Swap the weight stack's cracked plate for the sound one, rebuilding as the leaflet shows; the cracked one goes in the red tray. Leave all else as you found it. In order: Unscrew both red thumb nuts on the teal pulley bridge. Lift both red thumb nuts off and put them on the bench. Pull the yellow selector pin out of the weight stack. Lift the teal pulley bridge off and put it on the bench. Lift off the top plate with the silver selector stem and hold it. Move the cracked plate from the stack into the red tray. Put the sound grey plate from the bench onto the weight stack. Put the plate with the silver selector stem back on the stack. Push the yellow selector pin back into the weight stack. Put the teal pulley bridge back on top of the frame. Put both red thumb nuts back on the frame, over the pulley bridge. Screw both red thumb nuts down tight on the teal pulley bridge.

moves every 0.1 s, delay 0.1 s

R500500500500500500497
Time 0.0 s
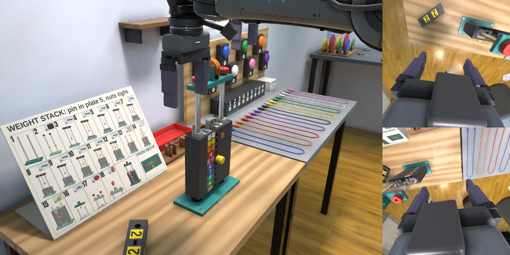C524 R540545511500600500559500581094e612499458 L496555413500600500559500580094e558504347

R502499495501501501500 L501500500500502501500
R505499487502501503491 L502499499501505503497
R511499474504502506500 L505499498501509506500
R516498462506504508492 L507498498502514510497
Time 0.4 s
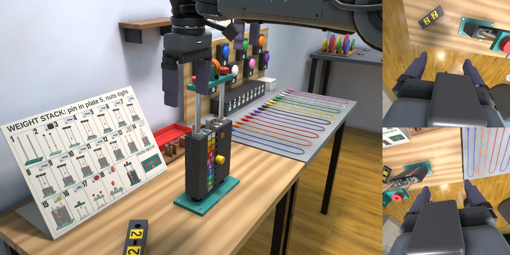C524 R541545508497600502560500580085e615500455 L496554413497600501563501577091e558504346

R520498455505505508500 L509497497503521514500
R520498452504505507494 L512495498504526518495
R519497455503505505500 L514494499504529519500
R517498461501505503500 L516494500504530519500e456479443
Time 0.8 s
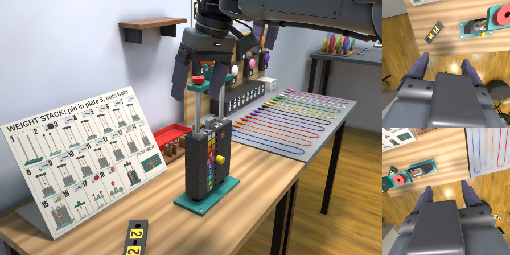C524 R550544488486598511566501575072e635505444 L501553413475596510584516553083e555503329

R516498465499504501493 L516494501504529519494e443471452
R518498461498504500500 L519493499500533517500e438466466
R520498456498504499493 L524493496494539515494
R522498453497505497500 L528493494487543513500
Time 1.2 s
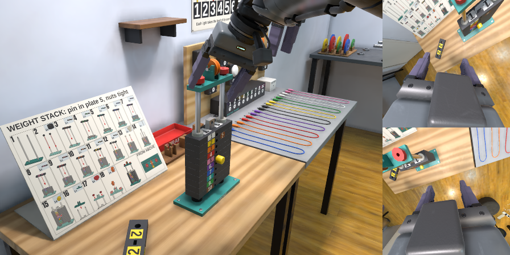C524 R558543471485598511571503570059e651503443 L509550412460587528591540508071e531491308

R523497452496505496493 L531494493482543512495
R523497451496505496500 L532494493479543511500
R524498450495505495494 L532493493478544511494
R524498450495505494500 L533493493479545510500
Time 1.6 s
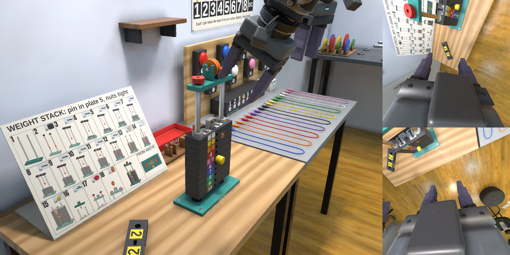C524 R568541449491599507576502565045e661500449 L522547409463588529566547441060e514481308

R523497452495505494497 L532493494480545508495
R518498463496504495500 L529494495483540504500
R511499477497503497500 L526496495487533499500
R506499485498502498500 L522497495489530497500
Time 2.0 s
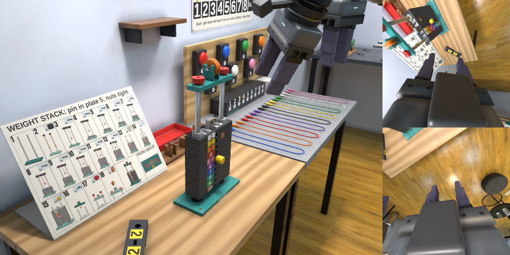C524 R577540431499600501581500559042e664499452 L536544406472593525511529405055e524487307

R504499491 L522497495489531497494
R502500496 L523496493487535497500
L525495492486537497496e591507528
L525495492487536497500e566500530
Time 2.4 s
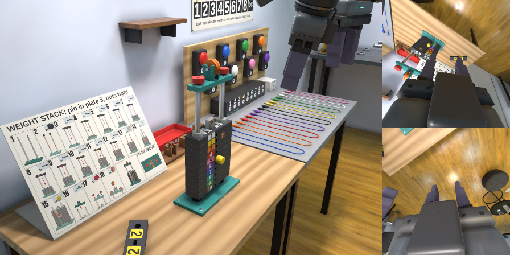C524 R578540428500600500581500558042e664499451 L546543403489598518463513408045e568498308

L521495493488533497500
L518496494490528498500
L514497496492522498497
L509498497494514499500
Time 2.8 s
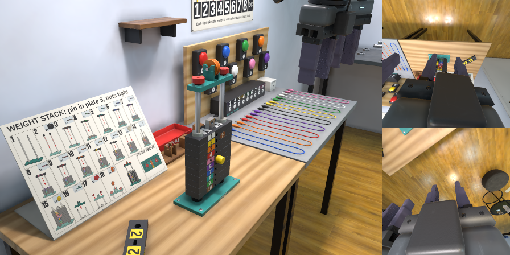C524 R578540428500600500581500558042e664499451 L555541400499600504426502433042e591497319

L506498499497508499500
L502499499
L500500500500501500500
hold
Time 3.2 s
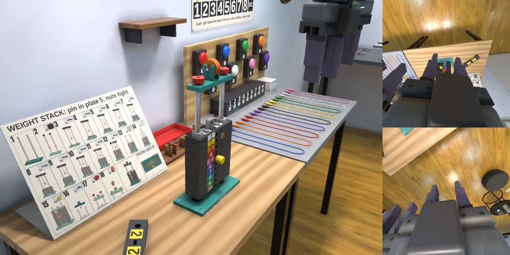C524 R578540428500600500581500558042e664499451 L557540400500600500419500442042e594497322

hold
B501500500
B508500500
B520499500
B532499499
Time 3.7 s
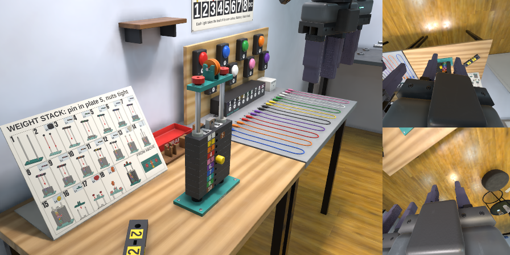C524 R578540428500600500581500558042e663499452 L557540400500600500419500442042e592497323

B543499499
B551499499
B558498499
B562498498
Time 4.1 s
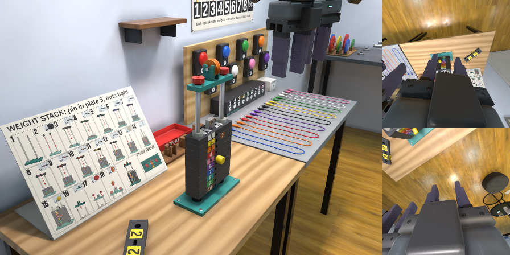C524 R564540439500600500581500558042e650499463 L543540411500600500419500442042e578497334

B564498498
B563498499
B560498499
B554499499
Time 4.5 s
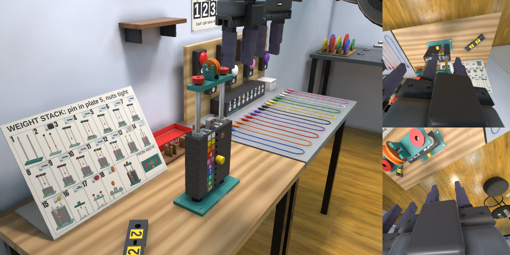C524 R542540457500600500582500558042e628499480 L521540429500600500418500442042e556497351

B546499499
B536499499
L502500499 B526499499
B514500500
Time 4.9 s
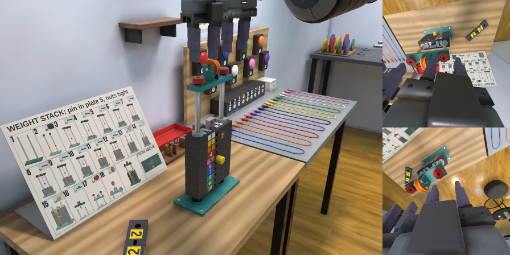C524 R525540470500600500582500557042e612499492 L504540442500600500418500443042e540497364

R501500499
hold
hold
hold
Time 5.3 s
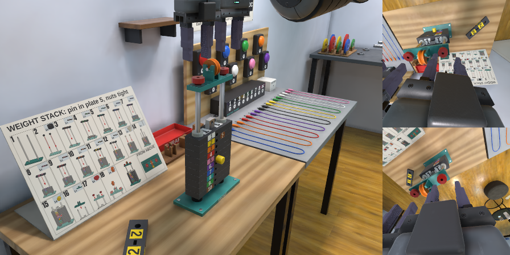C524 R523540472500600500582500557042e609499494 L502540444500600500418500443042e537497366

hold
hold
R497508499 L501508502
R495517497 L501517505500499500497
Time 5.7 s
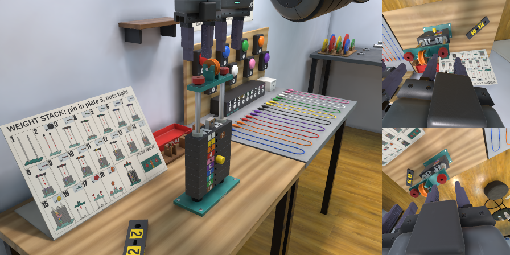C524 R523540472500600500582500557042e609499495 L502540444500600500418500443042e537497366

R493524496500499500500 L501523507
R493526496 L502526507
R496522498 L501523504
R499516499 L500516501
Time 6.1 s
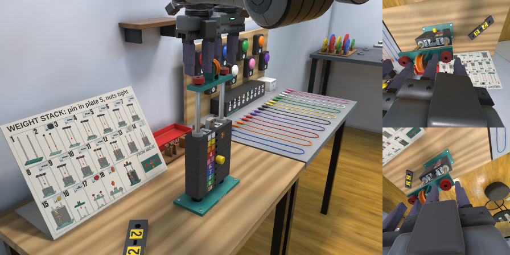C524 R520551470500600500581500558042e607500493 L502551447500600500419500442039e529500365

R500509500 L501509500
R500503500 L500503500
hold
R500500500500500500460 L500500500500500500461
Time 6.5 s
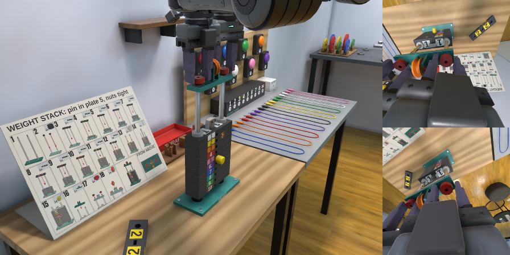C524 R520554470500600500581500558042e607500492 L502554447500600500419500442039e525500364

R500500500500500500460
R500500500500500500460 L500500500
hold
R500500500500500500468
hold
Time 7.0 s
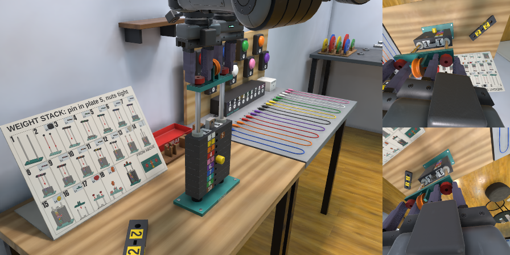C524 R520554470500600500581500558030e607500492 L502554447500600500419500442031e525500364

hold
hold
hold
hold
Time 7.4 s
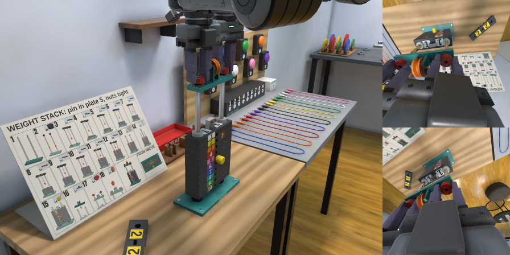C524 R520554470500600500581500558030e607500492 L502554447500600500419500442030e525500364

hold
hold
R500500500500484500500 L500500500500485500500
R500500500500468500500 L500499500500468500500
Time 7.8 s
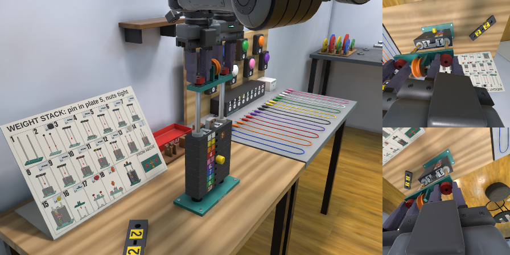C524 R520554470500600500581500558030e607500492 L502554447500600500419500442030e525500364

R500500500500458500500 L500499500500458500500
R500500500500453500500 L501499501500452500500
R500500500500451500500 L501499501500450500500
R501500500500450500500 L501499501500450500500
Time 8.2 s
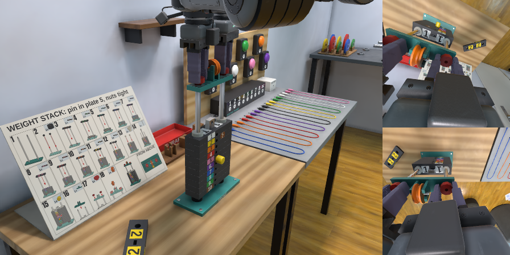C524 R520554470500600500535500594030e609500488 L502554447500600500465500406030e521500361

R501500500500449500500 L501499501500450500500
R501500501500449500500 L501499501500450500500
R501500501500450500500 L501499501500450500500
R500500501500450500500 L501499501500450500500
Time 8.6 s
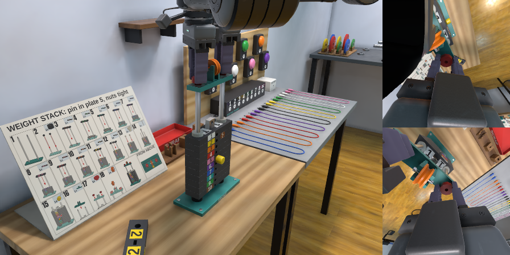C524 R520554470500600500460500592030e609500483 L502554447500600500539500408030e516500358

R500500501500450500500 L501499501500450500500
R500500501500450500500 L500499501500450500500
R500500501500450500500 L500499502500450500500
R500500501500450500500 L500499502500449500500
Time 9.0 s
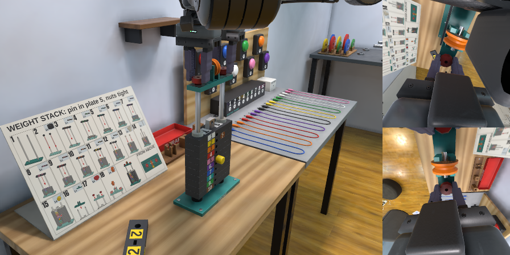C524 R520554470500600500408500539030e608500477 L502554447500600500592500461030e511500357

R500500501500451500500 L500499502500450500500
R500500501500450500500 L500499502500450500500
R500500501500450500500 L500499502500450500500
R500500501500450500500 L500499502501450500500
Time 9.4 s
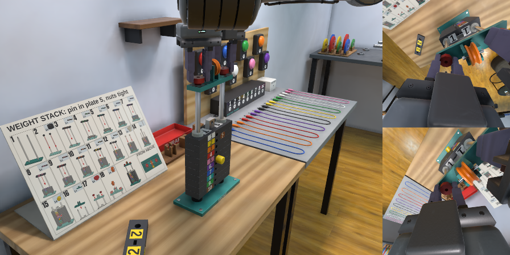C524 R520554470500600500407500464030e605500470 L503554447500600500593500536030e505500357

R500500501500450500500 L500499502501450500500
R500500501500451500500 L500499502500451500500
R499500501500457500500 L500499501500457500500
R499500501500464500500 L499499501500464500500
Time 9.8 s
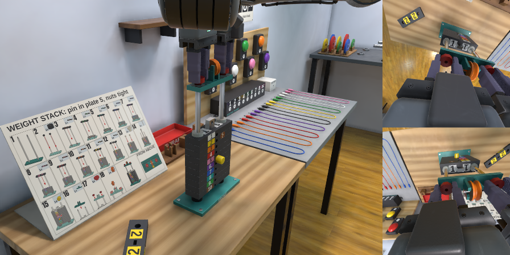C524 R520554470500600500457500410030e602500464 L503554447500600500543500590030e500500358

R499500501500474500500e498500499 L499499501500474500500
R499500501500483500510 L499500501500483500510
R499500501500492500509 L499500501500492500509
R499500501500498500500 L499500501500498500500
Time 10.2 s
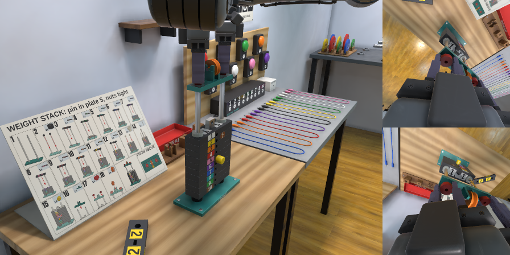C524 R520554470500600500498500400030e600500462 L503554447500600500503500600030e497500359

hold
hold
hold
R500500499500503500500 L501500500500503500500
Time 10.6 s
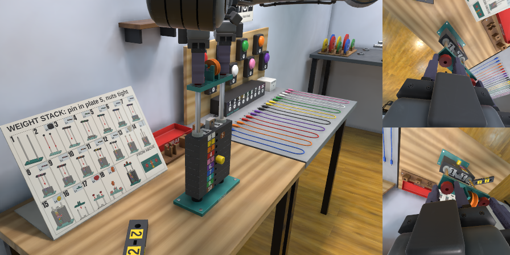C524 R520554471500600500500500400039e600500462 L502554447500600500500500600039e497500359

R500500499500517500500 L501500500500516500500
R500500500500532500500 L500500500500532500500
R501500501500544500500 L500500500500544500500
R500500500500551500500 L500499500500551500500
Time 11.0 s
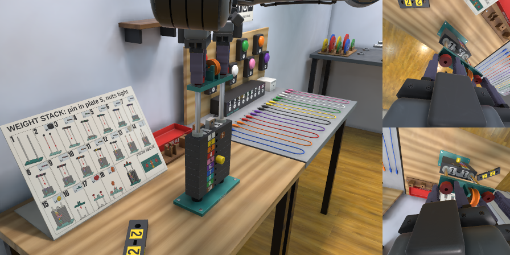C524 R520554470500600500475500403039e601500464 L502554447500600500525500597039e499500359

R500500500500554500500 L500499500500554500500
R500499500500554500500 L500500500500554500500
R500500500501554500500 L500501500500554500500
R500500500501554500500 L500500500500554500500e510500498
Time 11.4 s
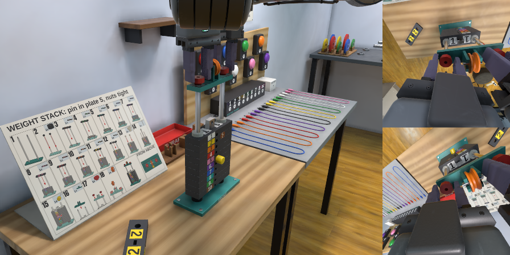C524 R520554470500600500413500451039e605500470 L503554447500600500587500550039e505500357

R500500500500553500500 L500500500500554500500
R500500500500553501500 L500500500500554500500
R500500500500554501500 L500500499500554500500
R501500501500554500500 L500500500500554500500
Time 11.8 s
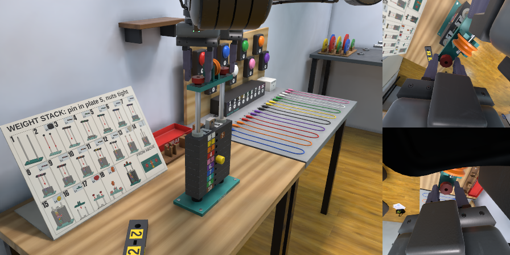C524 R520554470500600500405500530039e608500478 L503554447500600500595500470039e510500357

R500500500500554500500 L500500500500554500500
R500500500500554500500 L500500500500554500500
R500500500500554500500 L500500500500553500500
R500500499500554500500 L500500500500553500500
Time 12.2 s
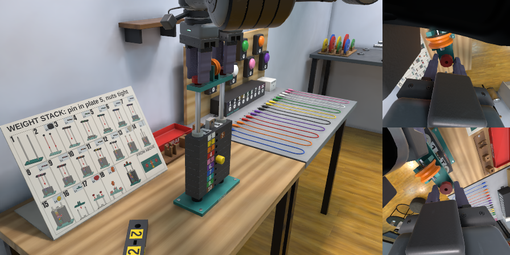C524 R520554470500600500457500590039e609500484 L503554447500600500542500409039e516500358

R500500500500554500500 L500500500500554500500
R500500500500554500500 L500500500500554500500
R500500500500553500500 L500500500500554500500
R500500500500552500500 L499500500500553500500
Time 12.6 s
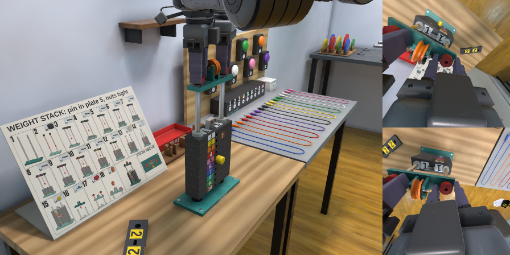C524 R520554470500600500538500593039e608500490 L503554447500600500463500407039e522500362

R500500500500546501500 L500500500500546500500
R500500500500539501500 L500500500500538500500
R500500500500528500500 L500500500500528500500
R500500500500518500500 L500500500500518500500
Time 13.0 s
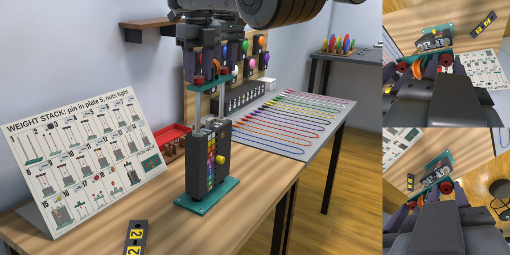C524 R520554470500600500589500546039e606500495 L502554447500600500411500454039e527500366

R500500499500509500500 L500500500500509500500
hold
hold
R500500500500500500461 L500500500500499500461
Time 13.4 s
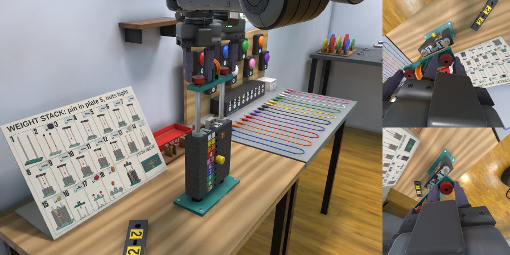C524 R520554470500600500595500530039e606500496 L503554447500600500405500470039e528500367

hold
L500500500500500500500
hold
hold
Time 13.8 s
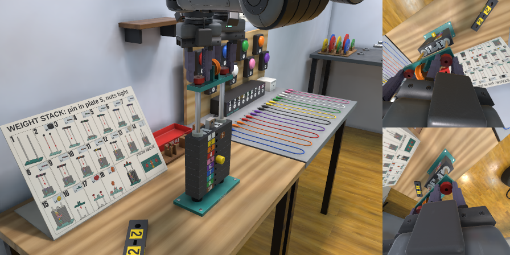C524 R520554470500600500595500530030e606500496 L502554447500600500405500470030e528500367

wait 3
R500500500500483500500 L500500500500484500500
R500500500500466500500 L500500500500466500500
R500500500500455500500 L500500500500455500500
R500500500500449500500 L500500500500449500500
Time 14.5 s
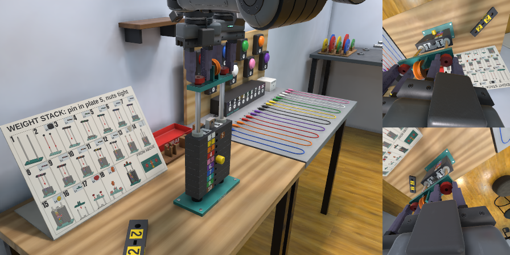C524 R520554470500600500585500553030e606500495 L502554447500600500415500447030e526500365

R500500500500447500500 L501500500500447500500
R500500500500446500500 L501500501500446500500
R500500500500446500500 L501500501500446500500
R500500501500446500500 L501500501500446500500
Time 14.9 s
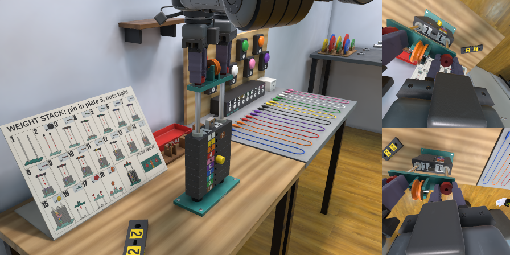C524 R520554470500600500521500598030e609500489 L502554447500600500479500402030e521500361

R500500501500446500500 L501500501500446500500
R500500501500446500500 L501500501500446500500
R500500501500446500500 L501500501500446500500
R500500501500446500500 L501500501500446500500
